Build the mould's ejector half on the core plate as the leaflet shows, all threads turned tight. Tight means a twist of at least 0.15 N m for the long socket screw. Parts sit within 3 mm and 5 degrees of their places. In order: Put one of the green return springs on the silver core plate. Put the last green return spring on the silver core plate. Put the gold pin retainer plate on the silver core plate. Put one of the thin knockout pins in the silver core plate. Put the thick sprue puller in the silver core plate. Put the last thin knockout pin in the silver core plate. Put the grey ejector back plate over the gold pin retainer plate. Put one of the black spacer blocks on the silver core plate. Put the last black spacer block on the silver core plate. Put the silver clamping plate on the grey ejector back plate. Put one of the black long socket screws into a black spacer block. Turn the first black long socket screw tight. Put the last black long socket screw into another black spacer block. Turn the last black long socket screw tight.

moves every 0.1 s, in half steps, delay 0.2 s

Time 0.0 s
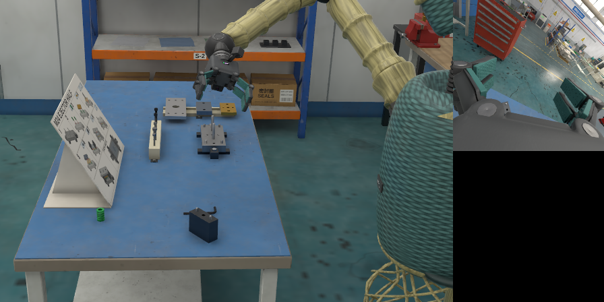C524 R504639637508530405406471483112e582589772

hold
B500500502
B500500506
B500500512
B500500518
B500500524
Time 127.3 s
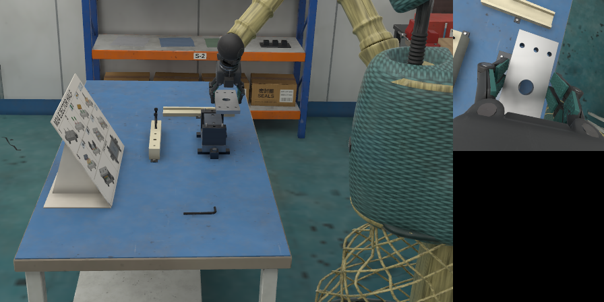C524 R507689774496589546600500508080e585563804

hold
hold
hold
hold
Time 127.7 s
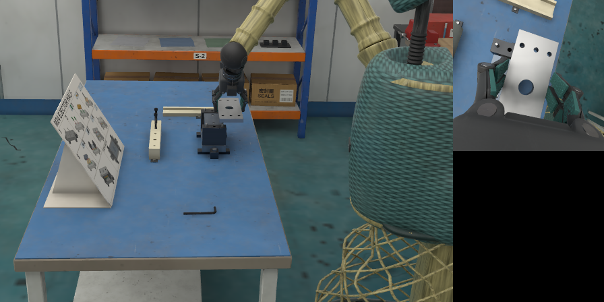C524 R509694772496589546600500508080e582565803

hold
hold
hold
hold
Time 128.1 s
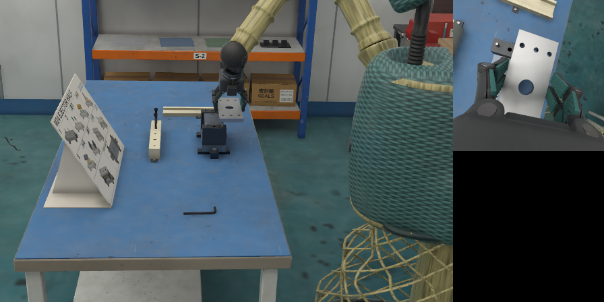C524 R509694772496589546600500508080e582565803

hold
R485492495
R468496494
R458498493
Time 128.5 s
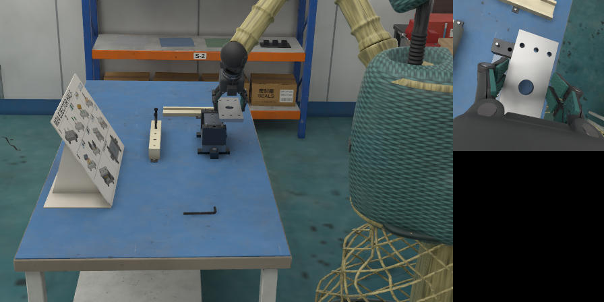C524 R508693771496589546600500508080e582565803

R459498495498500501500
R464496495e476516496
R468496494
R477498493498500501500
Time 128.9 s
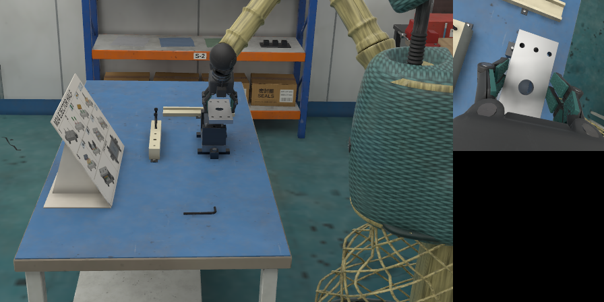C524 R499695771496589546600500508080e576567800

R493502493
R501502494
R503500498
R502502496
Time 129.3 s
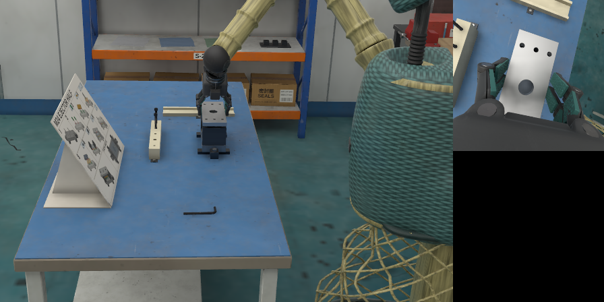C524 R495698770496589545600500508080e572569799

R502502496
R502498496
hold
hold
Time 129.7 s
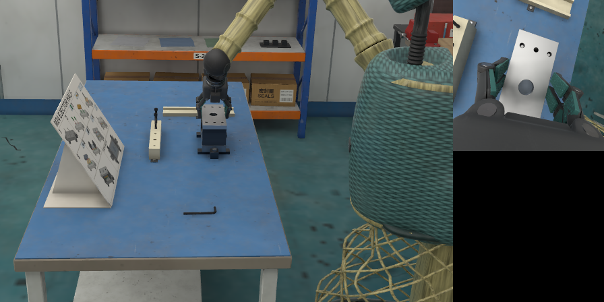C524 R495700770496589545600500508080e570570799

R502500499500500500518
hold
hold
hold
hold
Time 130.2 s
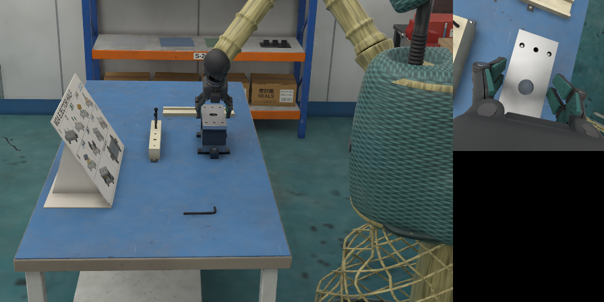C524 R495700770496589545600500508096e570570798

hold
R496478500e513498509
R486456504497500499487e522494517
R463456512488502500500e516506530
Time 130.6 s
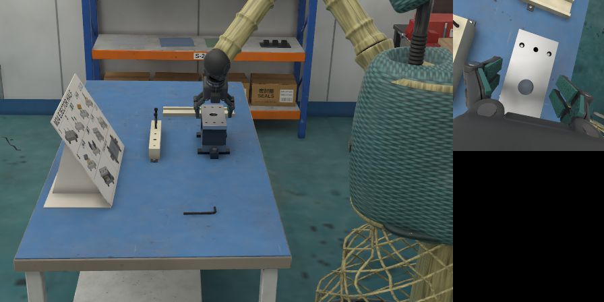C524 R495700770496589545600500508098e570570799

R434470518481504500477e500526540
R414486526478504499500e484544546
R408496527476502499483e475552542
R410496526476504499500e472554539
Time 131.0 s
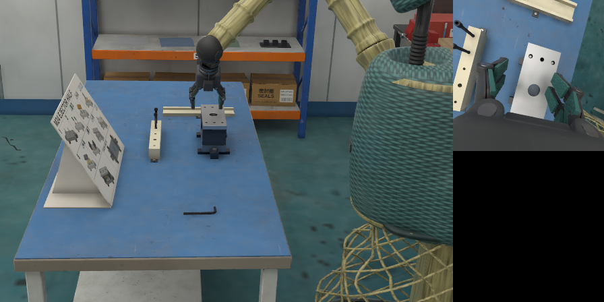C524 R489692772497592540600501507081e572572805

R411496528477504501484e469556534
R410498526477504501500e466558529
R410498526475504502486
R413500524477502501500
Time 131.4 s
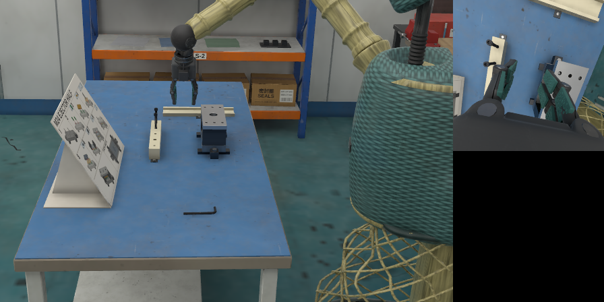C524 R467691779500598521600500503045e566584813

R421502521479502501496
R445514514485502502500
R471522506492502503500
R488516500
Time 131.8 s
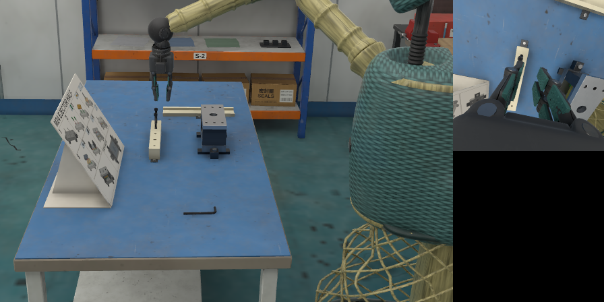C524 R448691784501600503600499501028e557597816

hold
hold
R501498497
hold
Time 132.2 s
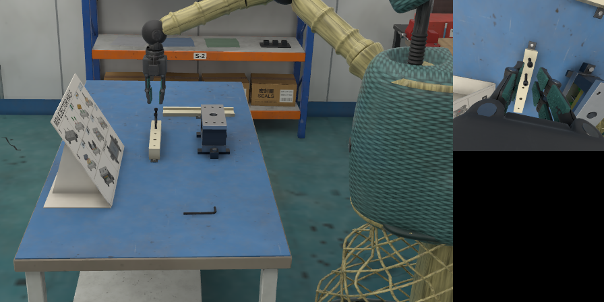C524 R443694785500600499600500500028e554601816

hold
hold
R502514499
R499530498e494516506
R499536498e493520507
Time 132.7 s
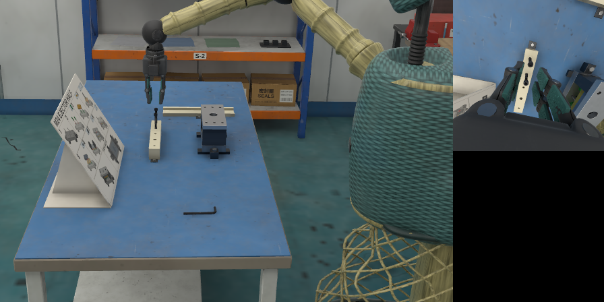C524 R443694785500600499600500500028e554600816

R500534500
R502526499
R501518497
R501510497
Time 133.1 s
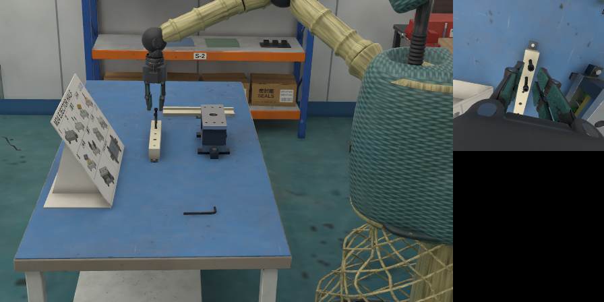C524 R443701785500600499600500500028e552604817

hold
hold
R500498500500498500472
R500500500
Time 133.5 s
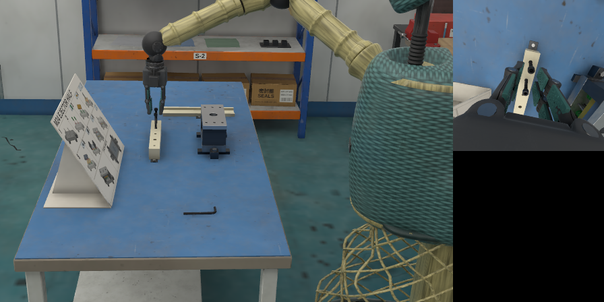C524 R443704785500600499600500500028e552605817

hold
hold
hold
hold
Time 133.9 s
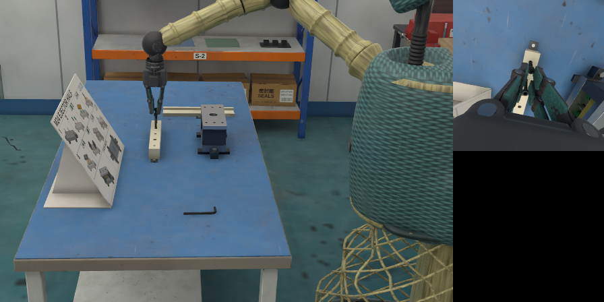C524 R443704785500600499600500501012e552605817

R502478499
R502454499
R503436498500498500500
R511432498500492500500
R533436500500470500500e538478523
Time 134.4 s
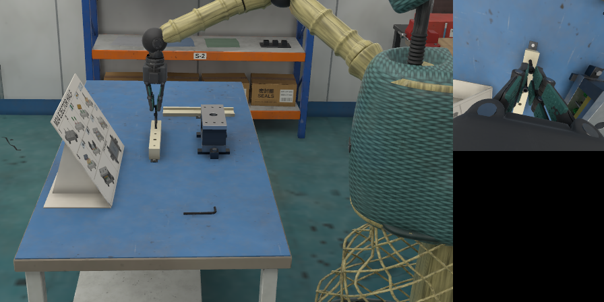C524 R444699785500600499600500501012e553603817

R559440503500446500500e557482545
R578450503502430499500e567488554
R585460501501424497500
R588466501501420497500
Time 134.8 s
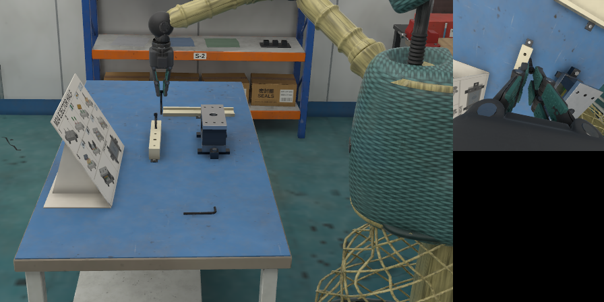C524 R451685785499600500597501524012e562597822

R587466502499420498500
R589466503499420498500e570514555
R589466503501420497500e570520555
R588466504501420497500e567522550
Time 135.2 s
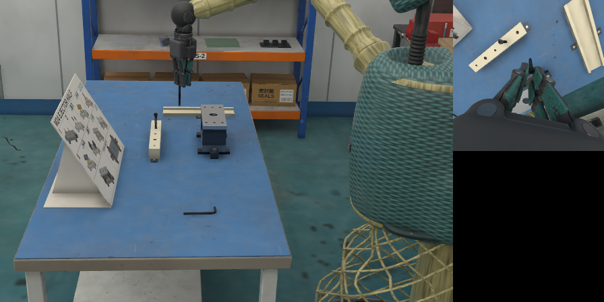C524 R467678786499600500572501569012e578597834

R587468502501420497500e567524546
R583480500501424497500e562526542
R575496500501432497500e551530536
R549518500501456497500
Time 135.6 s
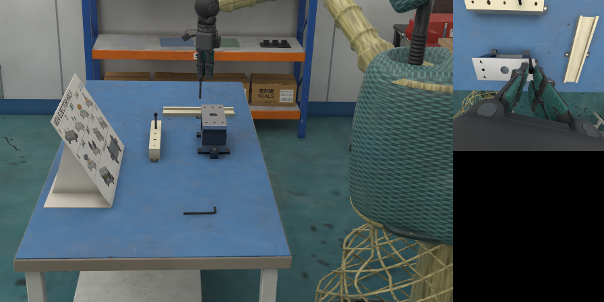C524 R489670787499600500512500599012e594601846

R522532501499480498500
R504524500
R501508497499498498500
hold
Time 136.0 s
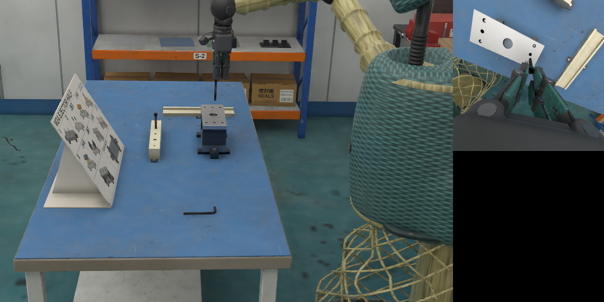C524 R500672787499600500477499597012e601607852

hold
hold
hold
hold
hold
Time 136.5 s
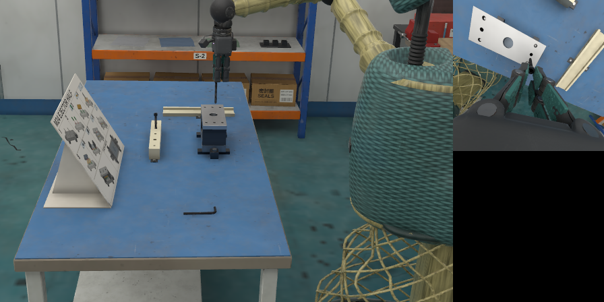C524 R500673787500600500476500597012e601607852

R499498498
hold
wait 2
R492506495
R484514493
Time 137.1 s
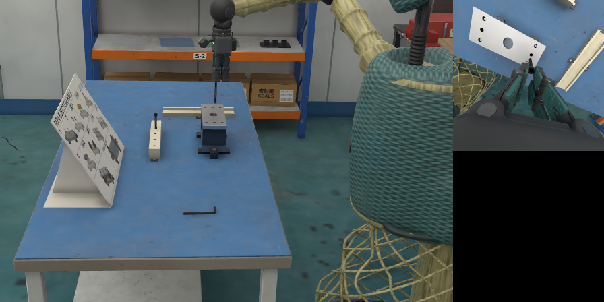C524 R500673787500600500476500597012e601607852

R485516495
R494512499
R500508500
R500508500
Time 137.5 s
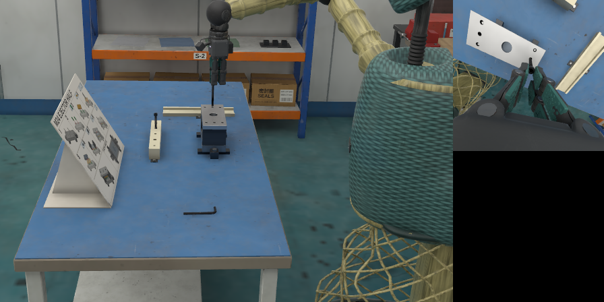C524 R498676786500600500476500597012e598607851

R499510498
R501510497
hold
hold
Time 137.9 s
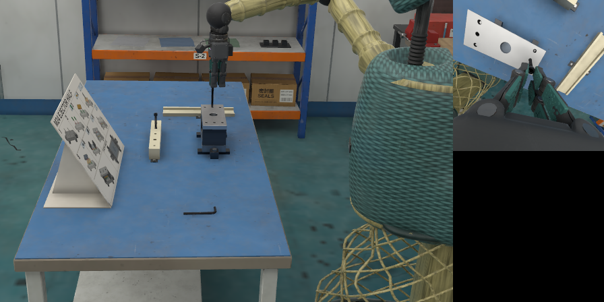C524 R498678786500600500476500597012e598608851

hold
R500518500
R500536500
R500546500e493520507
R499548498e491522508
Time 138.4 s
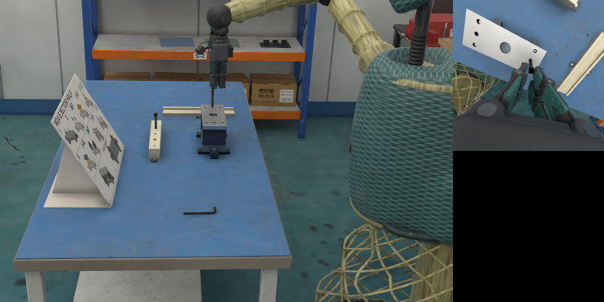C524 R498680786500600500476500597012e598608851

R501548497
R501544497
R502534499
R500520500
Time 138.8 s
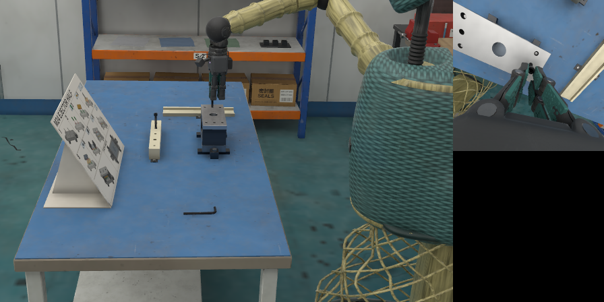C524 R498691786500600500476500597012e595612852

R500508500
hold
R501500497
hold
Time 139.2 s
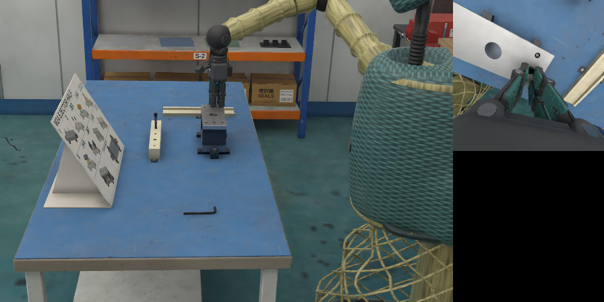C524 R498696786500600500476500597012e595613853

R501500497500506500500
R502500492500542500500
R500502486500580500500e497482492
R499502484500596500500e493480488
R497502483498600501500e492476484
